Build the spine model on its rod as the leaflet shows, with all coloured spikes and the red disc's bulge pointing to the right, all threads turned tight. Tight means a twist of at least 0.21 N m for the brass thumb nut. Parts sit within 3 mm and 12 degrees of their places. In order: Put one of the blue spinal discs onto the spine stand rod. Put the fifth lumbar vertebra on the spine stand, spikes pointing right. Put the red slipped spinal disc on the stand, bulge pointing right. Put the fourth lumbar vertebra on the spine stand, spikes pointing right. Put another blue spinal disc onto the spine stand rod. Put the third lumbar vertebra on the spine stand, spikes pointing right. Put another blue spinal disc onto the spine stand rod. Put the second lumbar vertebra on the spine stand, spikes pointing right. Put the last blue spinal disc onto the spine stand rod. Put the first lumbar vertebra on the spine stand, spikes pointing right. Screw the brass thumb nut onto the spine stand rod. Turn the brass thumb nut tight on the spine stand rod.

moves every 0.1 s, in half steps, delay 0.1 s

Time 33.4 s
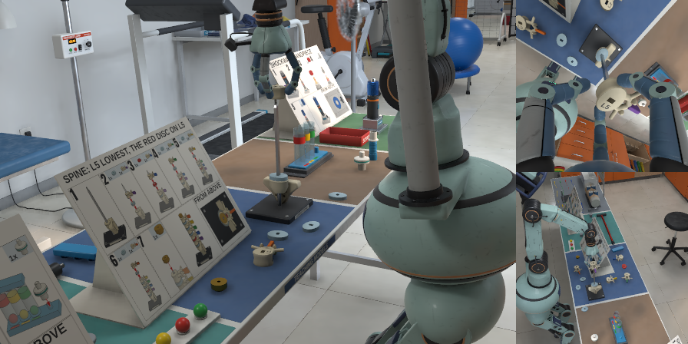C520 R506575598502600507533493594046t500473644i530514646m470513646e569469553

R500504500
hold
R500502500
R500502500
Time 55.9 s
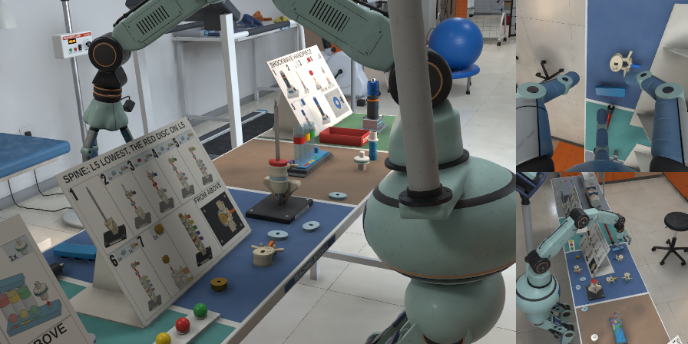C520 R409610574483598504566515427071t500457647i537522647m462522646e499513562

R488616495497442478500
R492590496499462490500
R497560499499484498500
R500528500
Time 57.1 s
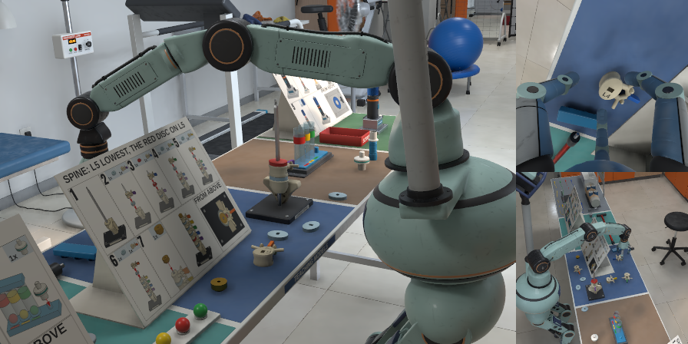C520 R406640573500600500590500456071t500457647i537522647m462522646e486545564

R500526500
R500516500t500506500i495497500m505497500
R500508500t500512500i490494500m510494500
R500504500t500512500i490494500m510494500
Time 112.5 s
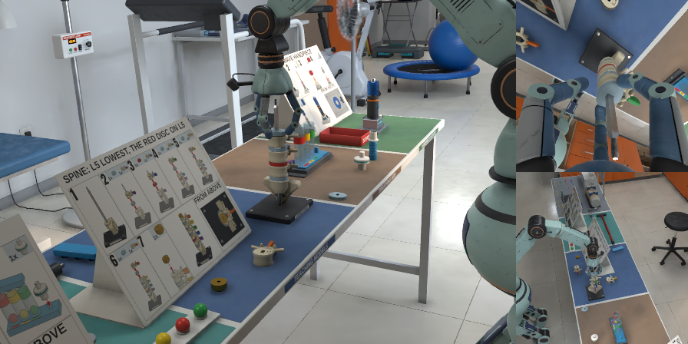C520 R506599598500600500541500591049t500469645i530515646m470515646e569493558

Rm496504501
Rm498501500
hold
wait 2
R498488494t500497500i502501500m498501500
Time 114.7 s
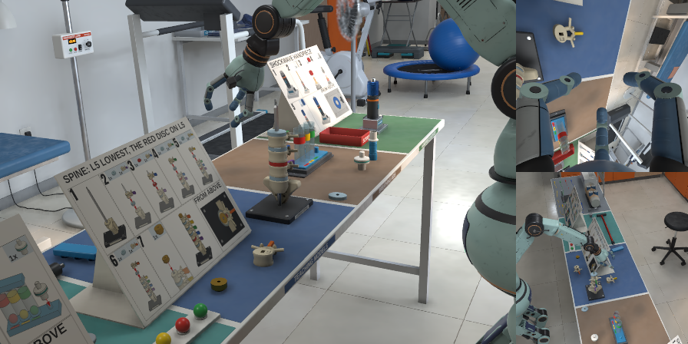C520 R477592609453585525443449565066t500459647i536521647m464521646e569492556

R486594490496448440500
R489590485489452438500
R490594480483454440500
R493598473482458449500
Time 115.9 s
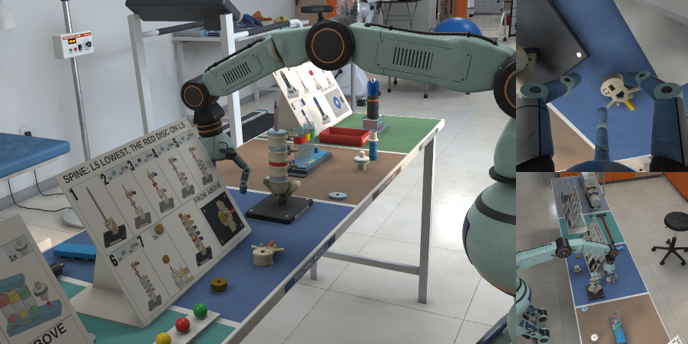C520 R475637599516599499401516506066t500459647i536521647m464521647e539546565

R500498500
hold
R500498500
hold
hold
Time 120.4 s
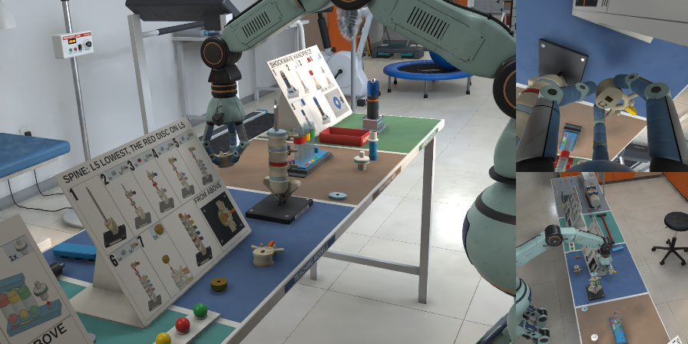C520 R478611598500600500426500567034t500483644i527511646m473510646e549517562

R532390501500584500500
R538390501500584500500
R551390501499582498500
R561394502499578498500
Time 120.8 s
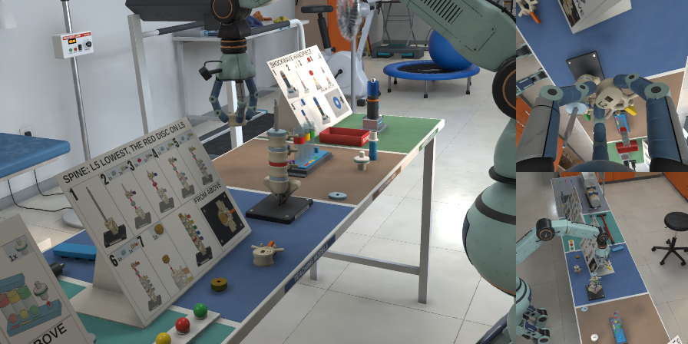C520 R486587598499600500480499598034t500483644i527511646m473510646e559502559

R580410502499566498500
R590436501499550498500
R567484500499528498500
R535522499
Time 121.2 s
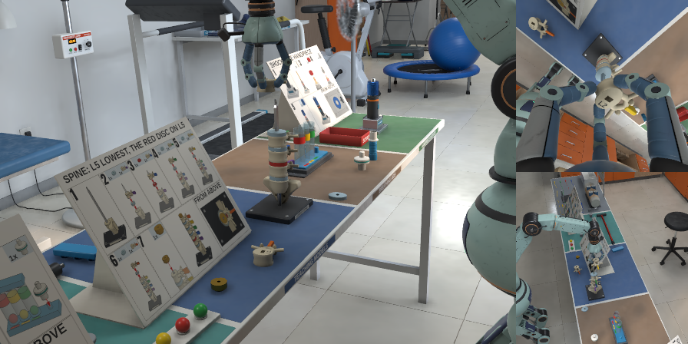C520 R503570598499600500525500597034t500483644i527511646m473510646e574488554

R513524502
R503508501
hold
R500500500
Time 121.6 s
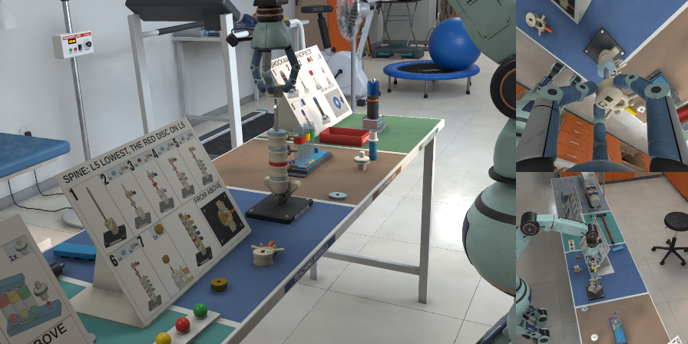C520 R506574598500600500526500597034t500483644i527511646m473510646e576486553

hold
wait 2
R500504500506500498500
R499508498514500498500
R499506498512500498500
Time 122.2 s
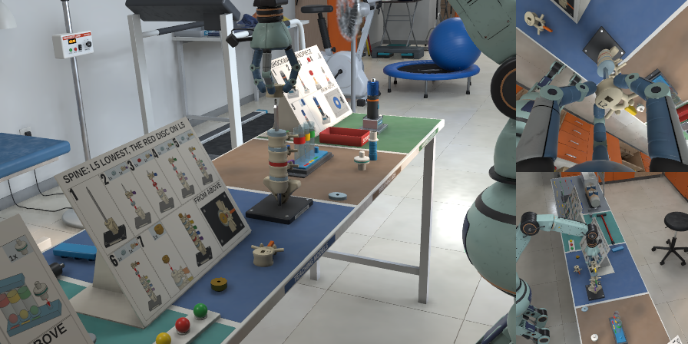C520 R506574599501600502526498597034t500483644i527511646m473510646e576486553

hold
R500502500
R500504500
R500504500
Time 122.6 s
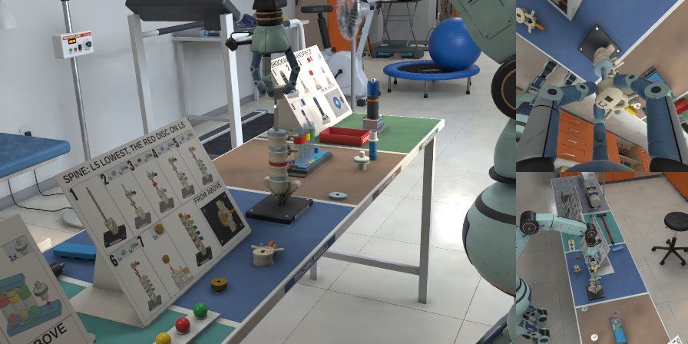C520 R506575599502600507526493596034t500483644i527511646m473510646e576485552

R500502500
R500502500
R500504500
R500504500
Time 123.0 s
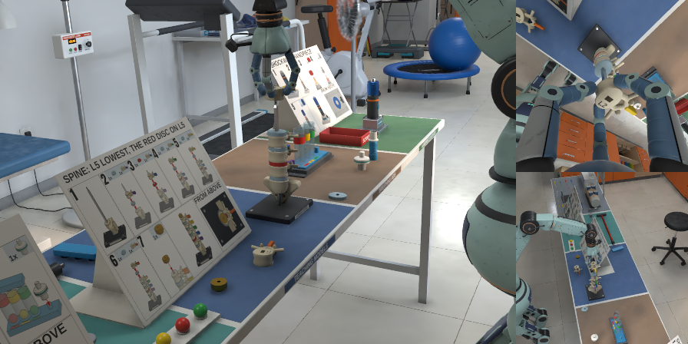C520 R506576599502600507526493596034t500483644i527511646m473510646e576486552

hold
R500502500
R500504500
hold
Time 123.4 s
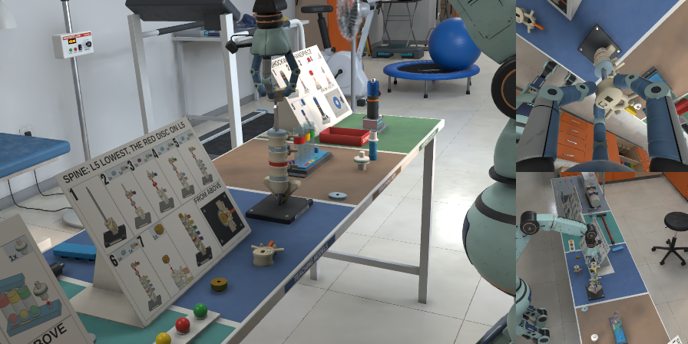C520 R506577598502600507526493596034t500483644i527511646m473510646e576486552

hold
R500500500
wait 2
R500514500
R500530500
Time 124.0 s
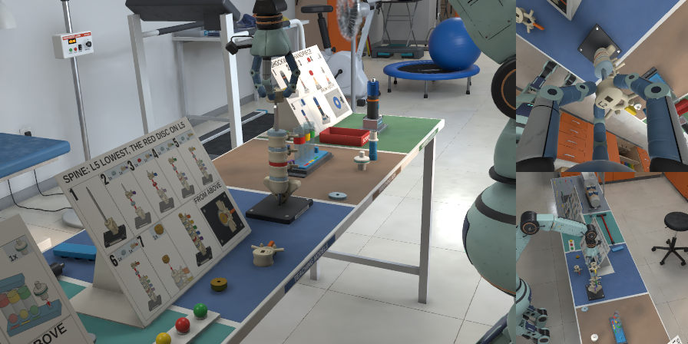C520 R506577599502600507526493596034t500483644i527511646m473510646e576486552

R500544500
R500552500
R500554500
R500552500
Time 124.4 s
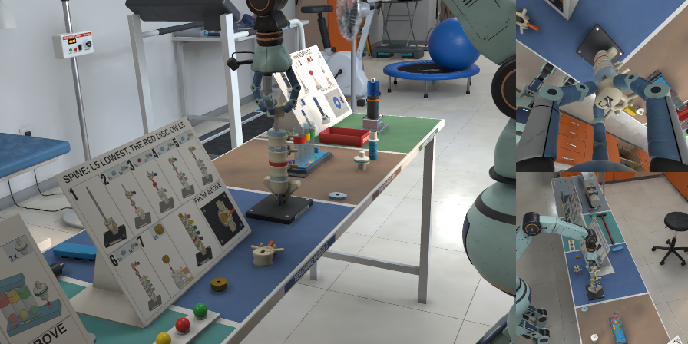C520 R506587598502600507526493596034t500483644i526511646m473509646e573488554

R500538500
R500522500
R500508500
hold
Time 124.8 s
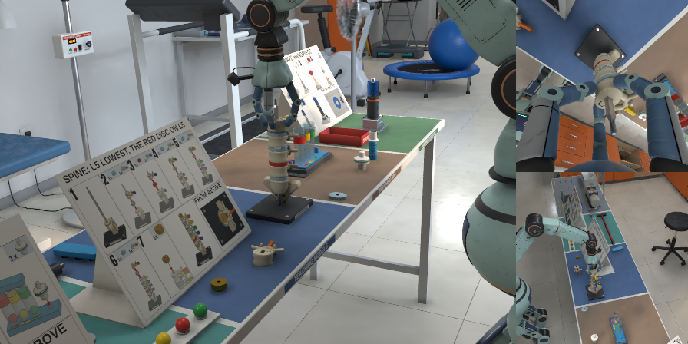C520 R506594598502600507526493596034t500483644i526511646m473509646e571490555

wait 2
R499500498
R499500496t500499500m511497497
R499500496t500495501i492499498m507500498
Rt500487503i500504500m500504500
Rt500483503i505506501m495506501
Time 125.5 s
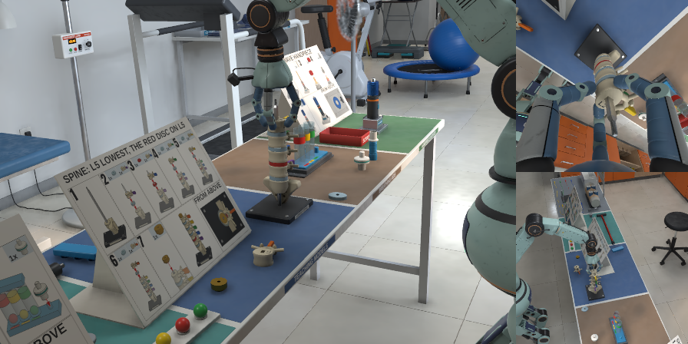C520 R506595598502600507526493596035t500481644i526512646m473510646e571490555

Rt500486502i506506501m496507501
Ri505505500m496507500
Ri502502500m499504500
Rm500501500
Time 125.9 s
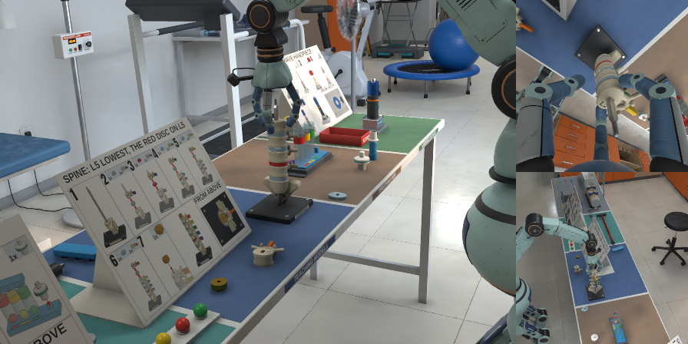C520 R506595598502600507526493596056t500464647i531518647m468517647e571490555

hold
hold
R498488494t500493500i506503500m494503500
R498474486500502500500
R495456477
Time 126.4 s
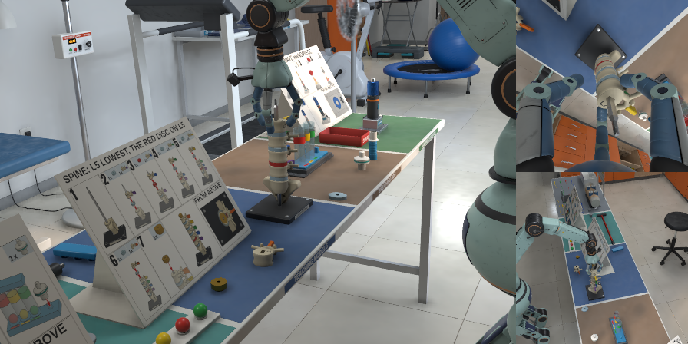C520 R506594597502600507526493596059t500462647i533519647m468519647e571490555

R495440472501500502500
R506424471509500514500i501501500
R522416476520502529500
R553432494529504545500
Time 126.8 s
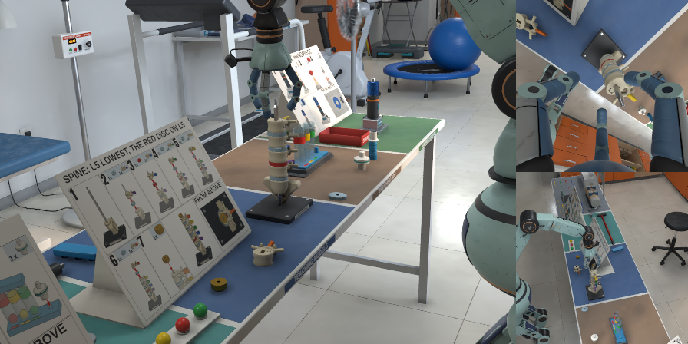C520 R505581592497599510527491596070t500457647i537521647m463521647e578483549

R577456511533504557500
R592490526528504550500
R593516536520504538500
R577534539511504522500
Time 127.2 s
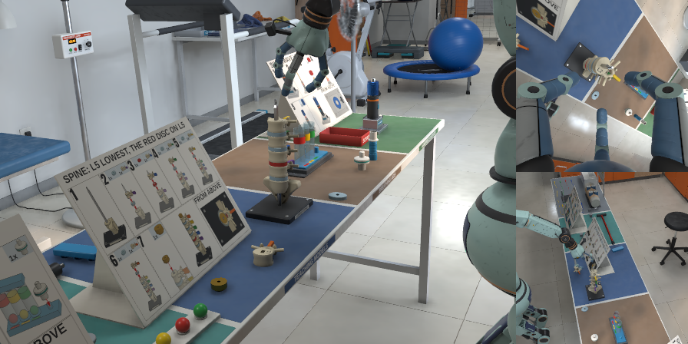C520 R519571594463587531535482592071t500457647i538522647m463521647e605471535

R561542535502506506500
R557554534489506491500
R556566537479506479500
R548580539465506463500
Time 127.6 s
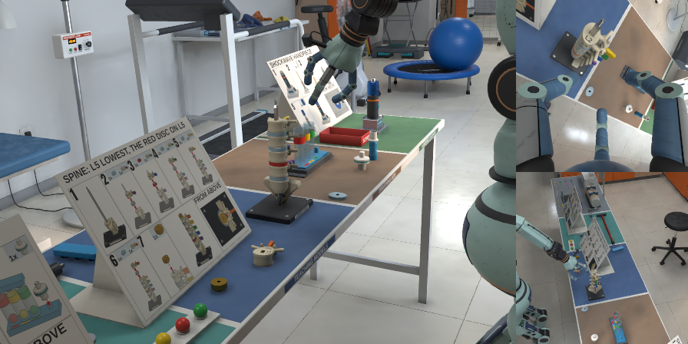C520 R535580602458584534540484590071t500457647i538522647m462521647e607470534

R544594539453508445500
R537606539458508446500
R530614535470506457500
R519622526482502476500
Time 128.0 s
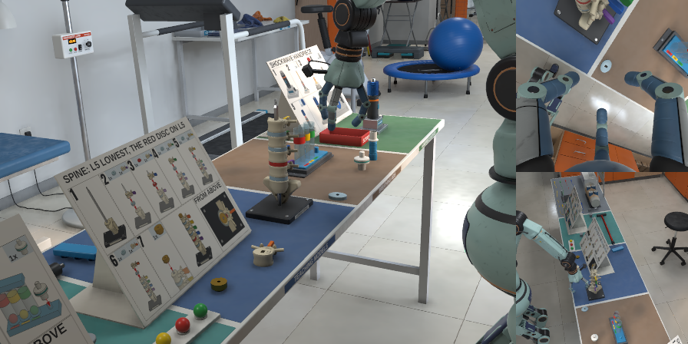C520 R545600610489599508541497591071t500457647i538522647m462521647e591479554

R506622519
R493622513
R482618508
R478592503
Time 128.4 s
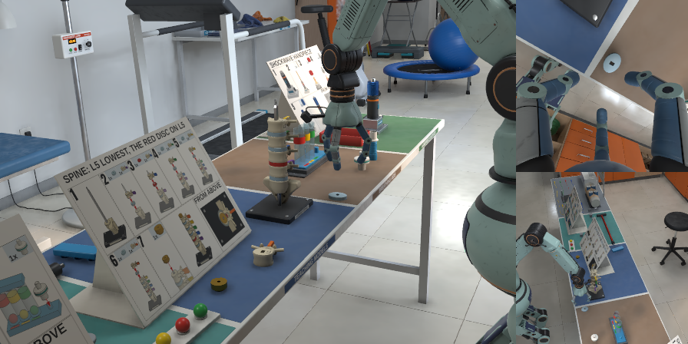C520 R547628614500600499542501591071t500457647i538522647m462521647e578495573

R479560500503500501500
R487524500
R496506499
hold
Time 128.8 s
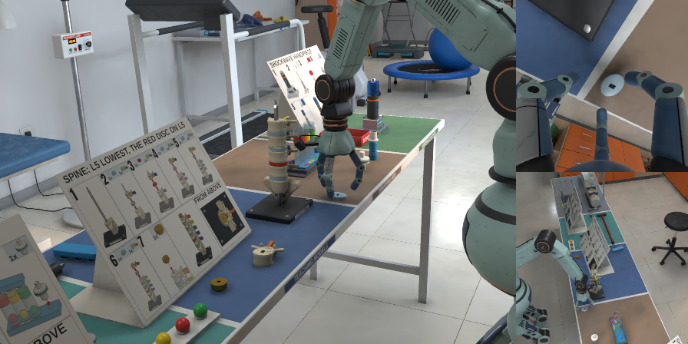C520 R543642614500600500542500591071t500457647i538522647m462521647e571505578

hold
R500500500
R498504501500502500500
R497508499
R496510499500502500500
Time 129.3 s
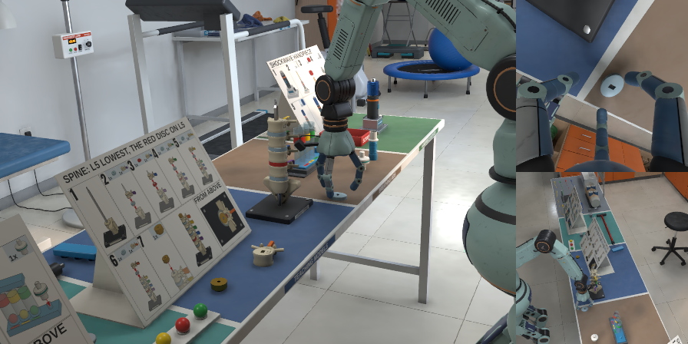C520 R543642614500600500542500591071t500457647i538522647m462521647e571505579

R496510501500502500500
R496510501500502500500
R498510501
R500510500
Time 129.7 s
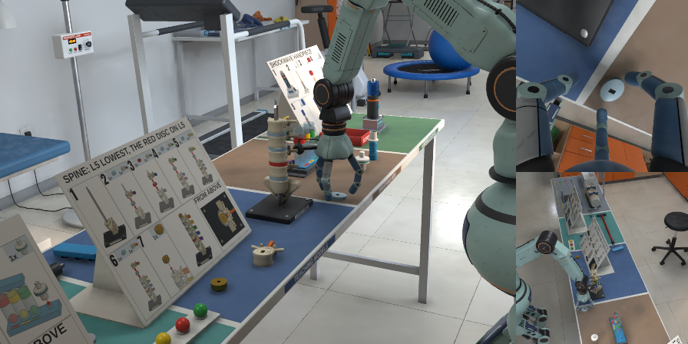C520 R542645614500600500544500590071t500457647i538522647m462521647e570507579

R500510500
R500510500
R500510500
R500510500
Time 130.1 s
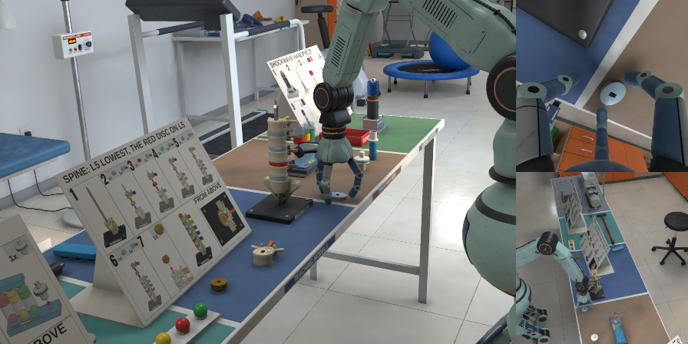C520 R542647614500600500544500590071t500457647i538522647m462521647e569509580

R500510500
R500510500
R500500500
Rm500501500
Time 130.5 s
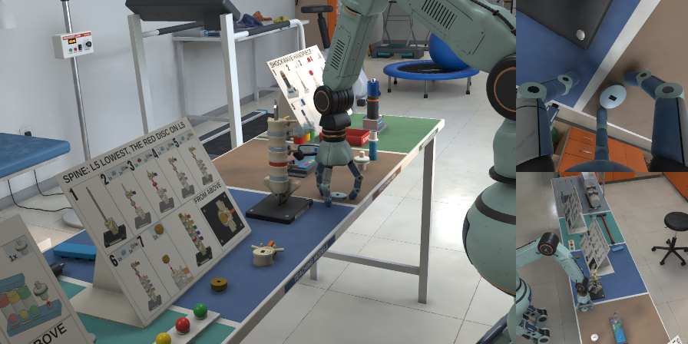C520 R542648615500600500544500590071t500457647i537522646m462521647e569510581

hold
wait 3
Rt500504500i497498500m503498500
R500502500t500512500i490494500m510494500
Rt500512500i490494500m510494500
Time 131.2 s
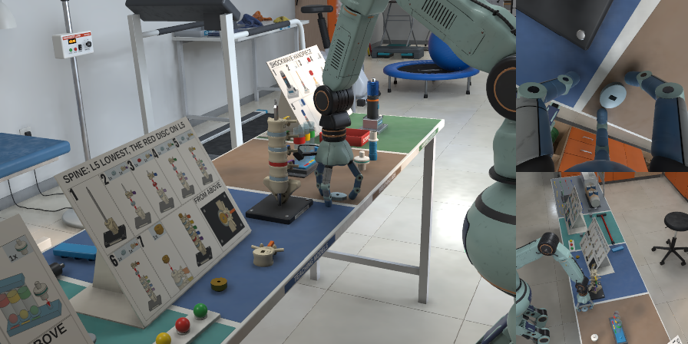C520 R542648615500600500544500590070t500457647i538522647m463522647e569510581

Rt500511500i489494500m510494500
Ri495497500m504497500
R502502499t500502499i496498499m504498499
Rt500503498i492496497m508496497
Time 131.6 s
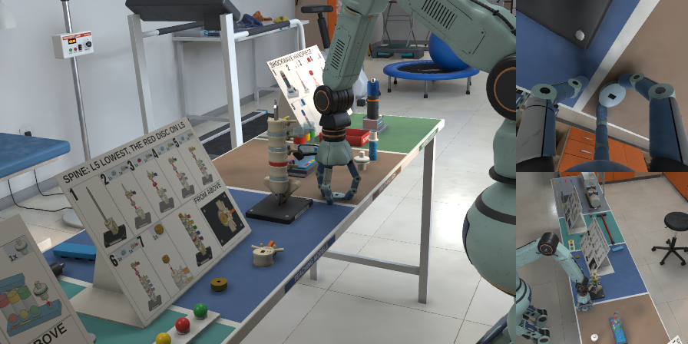C520 R542648615500600500544500590049t500471647i530517647m471516647e569510581

Rt500504498i491496497m509496497
R500502500
hold
hold
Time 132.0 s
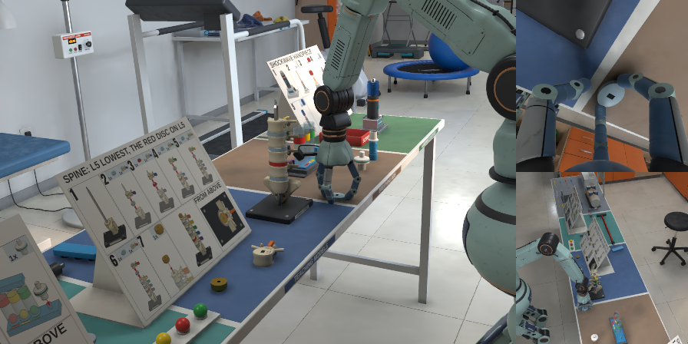C520 R543648615500600500544500590044t500475645i530515646m471513646e569510581

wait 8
R500496500
R508478500
R517452501m508499498
R518414498
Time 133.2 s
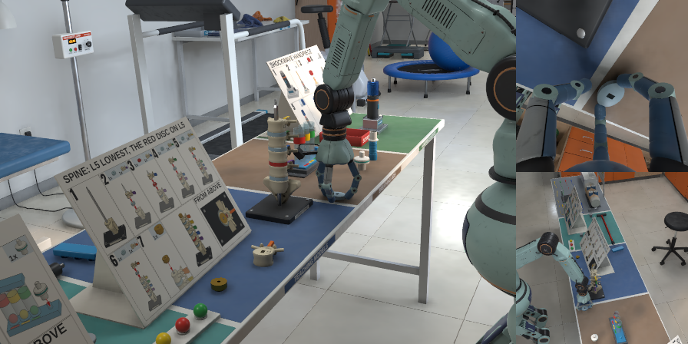C520 R543647615500600500544500590044t500475645i530515646m471513646e570508580

R513386494
R499376490
R483374485
R466380479499498498500
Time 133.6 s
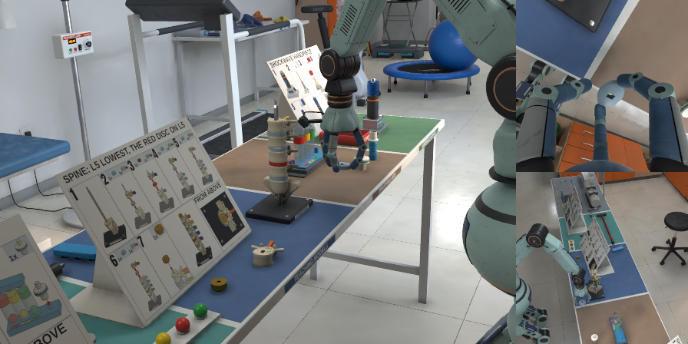C520 R545624614499600500544500590044t500475645i530515646m471513646e579493570

R453380477499496498500
R440388475499496498500
R429394474502496499500
R420400471502494499500
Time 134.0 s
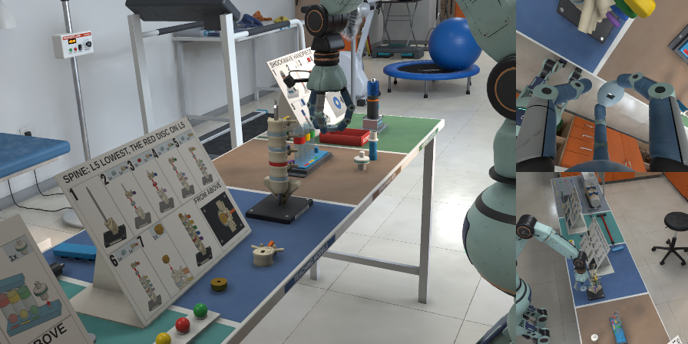C520 R536598609500600501542499591044t500475645i530515646m471513646e584483558

R413408469499494498500
R403422466499494498500
R401440466
R425478473
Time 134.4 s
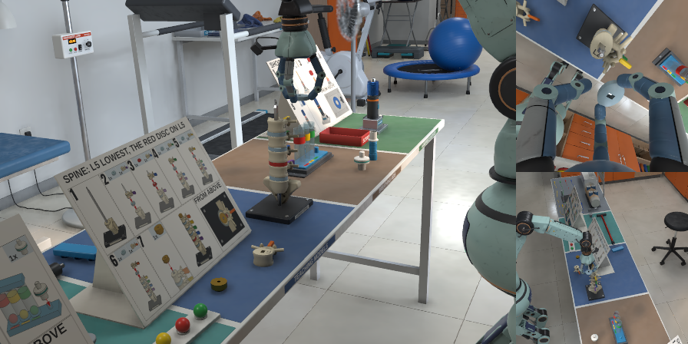C520 R517578602501600502538498592044t500475645i530515646m471513646e582483553

R453508483
R477514493
hold
hold
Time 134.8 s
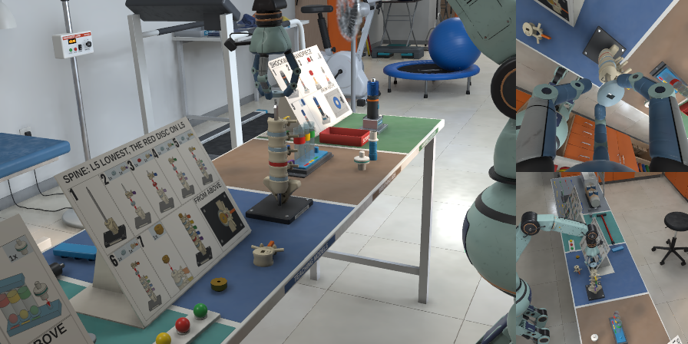C520 R506576598501600502538498593044t500475645i530515646m471513646e575486553

hold
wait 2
R500502500
R501504502
R501506502
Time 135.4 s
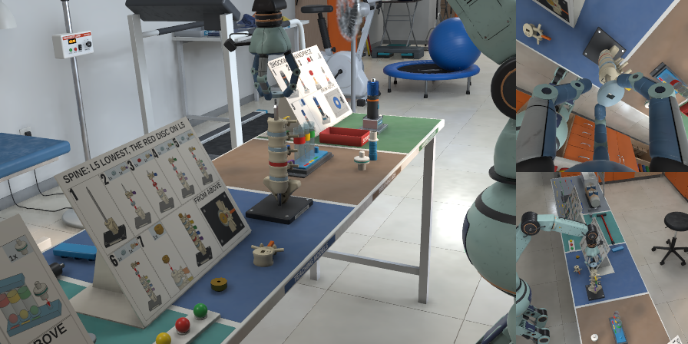C520 R506576598501600502538498593044t500475645i530515646m471513646e575486553

R500506500
hold
R500502500
R500504500
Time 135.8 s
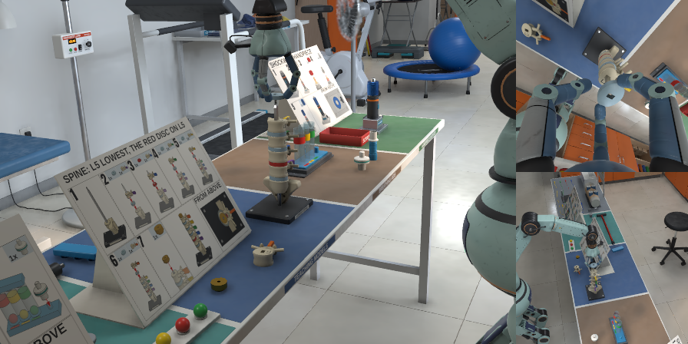C520 R506577598501600502538498593044t500475645i530515646m471513646e575487553

hold
R500502500
R502502499
R502504499
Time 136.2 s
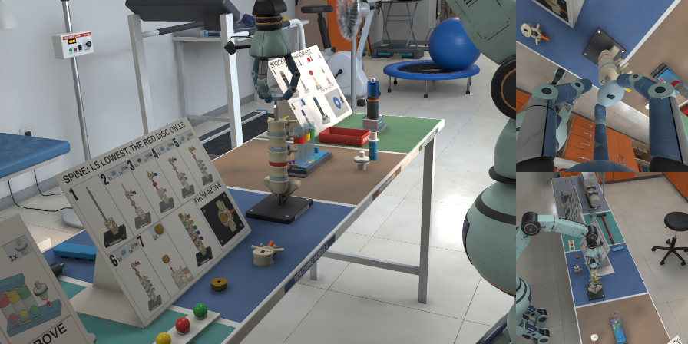C520 R506578598501600502538498593044t500475645i530515646m471513646e575487553

R500504500
hold
R500504500
R500504500
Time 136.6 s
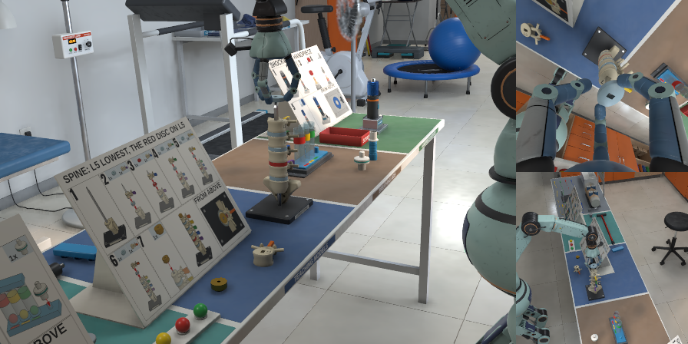C520 R506579598501600502538498593044t500475645i530515646m471513646e575487553

hold
hold
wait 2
R500514500
R500530500
